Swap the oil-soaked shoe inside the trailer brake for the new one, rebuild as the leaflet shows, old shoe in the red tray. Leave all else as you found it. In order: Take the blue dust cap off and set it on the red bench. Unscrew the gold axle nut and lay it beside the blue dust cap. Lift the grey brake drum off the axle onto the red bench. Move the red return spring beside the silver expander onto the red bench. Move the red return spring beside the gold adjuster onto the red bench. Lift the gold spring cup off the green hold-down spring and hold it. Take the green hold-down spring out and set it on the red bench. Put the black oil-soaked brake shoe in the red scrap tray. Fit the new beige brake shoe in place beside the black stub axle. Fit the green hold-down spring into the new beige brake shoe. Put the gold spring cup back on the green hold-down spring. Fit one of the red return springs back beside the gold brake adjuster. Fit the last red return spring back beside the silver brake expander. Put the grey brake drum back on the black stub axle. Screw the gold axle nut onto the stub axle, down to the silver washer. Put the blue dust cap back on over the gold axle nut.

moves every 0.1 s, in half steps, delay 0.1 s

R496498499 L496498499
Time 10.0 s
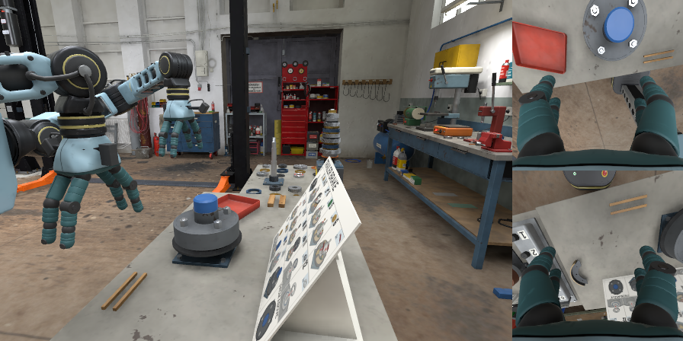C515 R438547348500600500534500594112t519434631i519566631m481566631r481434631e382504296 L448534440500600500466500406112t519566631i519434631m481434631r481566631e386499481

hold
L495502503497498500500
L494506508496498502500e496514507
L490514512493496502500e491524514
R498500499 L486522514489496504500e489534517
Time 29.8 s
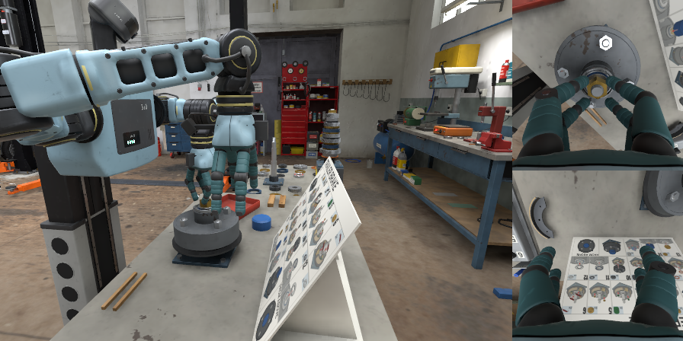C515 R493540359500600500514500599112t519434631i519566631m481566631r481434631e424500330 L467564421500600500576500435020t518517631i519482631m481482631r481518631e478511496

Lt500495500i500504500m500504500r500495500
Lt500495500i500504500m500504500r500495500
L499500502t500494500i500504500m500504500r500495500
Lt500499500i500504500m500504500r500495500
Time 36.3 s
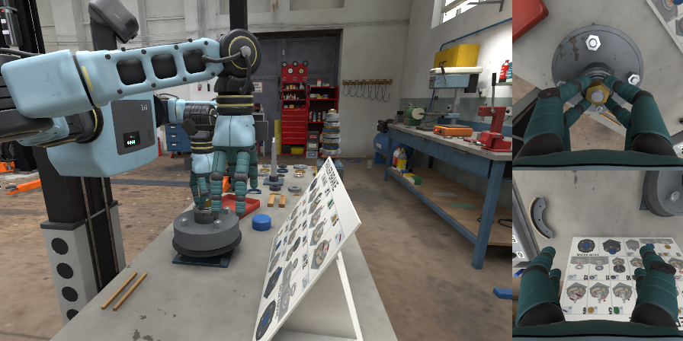C515 R493540359500600500514500599112t519434631i519566631m481566631r481434631e424500330 L467567421500600500546500411015t519515631i519484631m481484631r481517631e478511496

L499496502498468499500t500494500i500505500m500505500r500496500
L499498502500412500500t500494500i500505500m500505500r500496500
L499498502500372500500t500499499i500505500m500501500r500496500
L497500503500352500500i500506499r500495500e500500500
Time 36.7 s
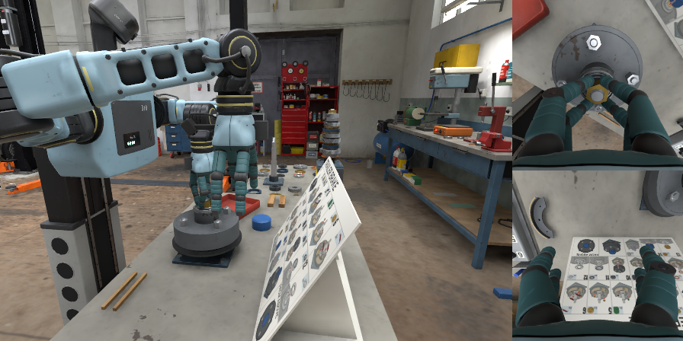C515 R493540359500600500514500599112t519434631i519566631m481566631r481434631e424501330 L467566421500600500560500420005t519510632i519488632m481487632r481514631e478511496

L497500503500346500500i500506499r500495500
L497500503500344500500i500507499r500494499
L499500502500344500500r500494499
L499500502500344500500t500499500r500493499
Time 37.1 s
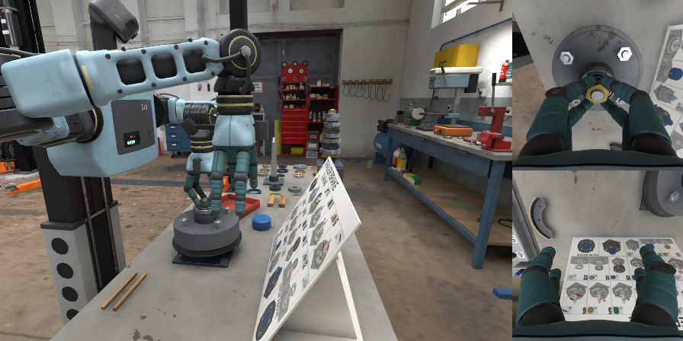C515 R493540359500600500514500599112t519434631i519566631m481566631r481434631e424500330 L467566421500600500599500488005t519511631i519490632m481487632r481512632e478511496

L499500502500342500500e500502500
L499500502500342500500i500505498m500504499r500496499
L499500502500342500500t500494497i500512495m500511496r500489495
L499500502500344500500t500489495i500519490m500518492r500482491e500500500
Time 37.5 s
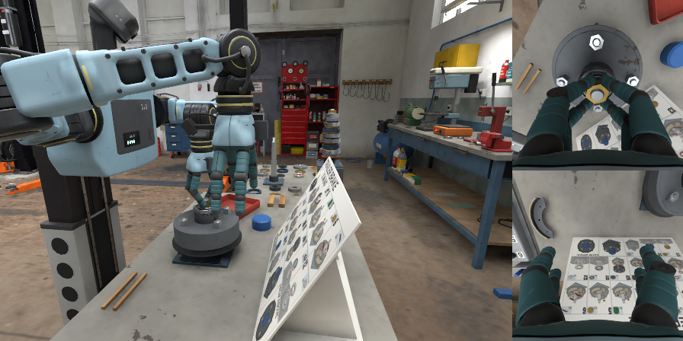C515 R493540359500600500514500599112t519434631i519566631m481566631r481434631e424500330 L467566421500600500575500566004t519511632i519490633m481487632r481511633e478512496

L499500502500344500500t500487494i500523488m500520490r500478488
L500500503500344500500
L500500503498342499500m500517492r500481490
L500498503498342499500e500500497
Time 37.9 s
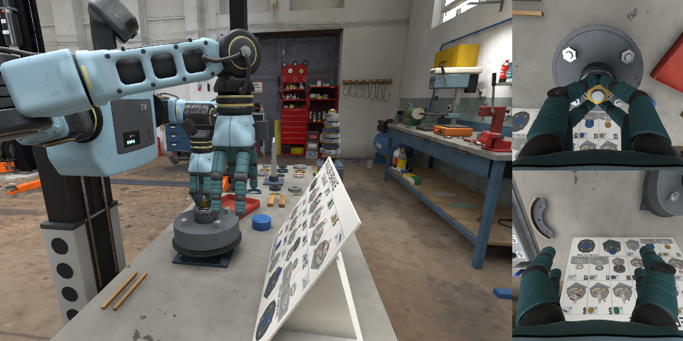C515 R493540359500600500514500599112t519434631i519566631m481566631r481434631e424500330 L467566421500600500502500600000t520509630i519493631m481491630r481508631e478512496

L499498504500342500500m500516492
L499498504500342500500
L499498504500342500500e500500500
L499500504500344500500
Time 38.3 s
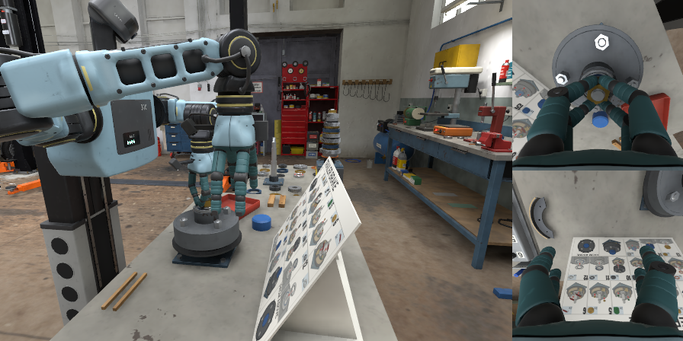C515 R493540359500600500514500599112t519434631i519566631m481566631r481434631e424500330 L467566421500600500427500568000t520509630i519493631m481491630r481508631e478512496

L497500503500344500500
L497500503500344500500e500498497
L499500502500342500500
L499500502501346498500t499491496i500516492m500512494r500486493
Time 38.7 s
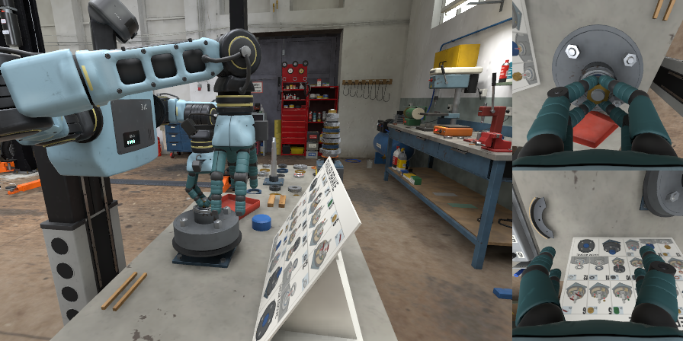C515 R493540359500600500514500599112t519434631i519566631m481566631r481434631e424500330 L467566421500600500400500491000t520509630i519493631m481491630r481508631e478513497

L499500502500366500500t500497499i500505498m500504498r500495498
L499500502500392500500t500501500i500499500m500499500r500501500
L499500502500430500500t500503500i500497500m500497500r500503500
Lt500505500i500495500m500495500r500505500
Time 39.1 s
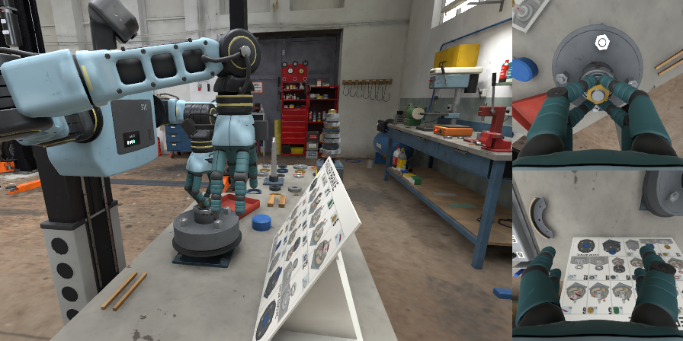C515 R493540359500600500514500599112t519434631i519566631m481566631r481434631e424500330 L467566421500600500429500429003t520510631i519491632m481490631r481510631e478513497

Lt499512500i500486499m500488500r500512499
Lt499512500i500485499m500487500r500513499
Lt499507500m500493500r500512499
Lt499501500i500497499m500498500r500504500
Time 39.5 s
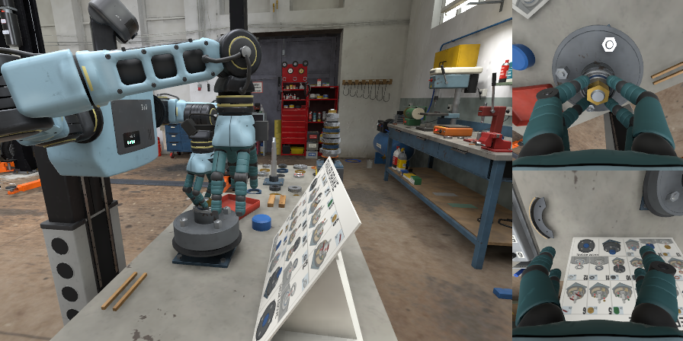C515 R493540359500600500514500599112t519434631i519566631m481566631r481434631e424500330 L467566421500600500437500422026t519521630i519479631m481479631r481520631e478513496

L497498503500508500500i500501500r500499500
L497498503500546500500r500497501
L497498503500592500500i500502501
L499500502498630499500e500494497
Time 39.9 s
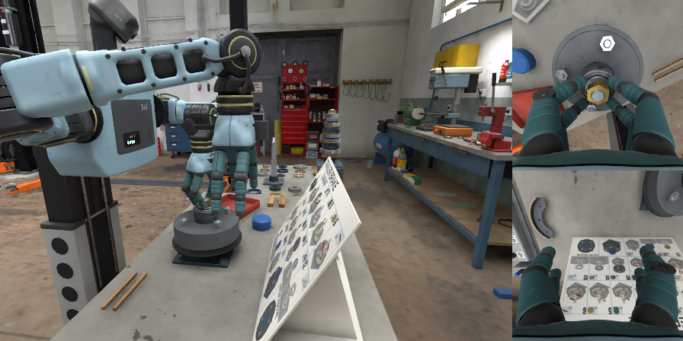C515 R493540359500600500514500599112t519434631i519566631m481566631r481434631e424500330 L467566421500600500429500429026t518521630i519478631m481479631r481522631e478513496

L499500502498648499500i500501500
L499500502500654500500
L497498503500656500500
L497498503500656500500
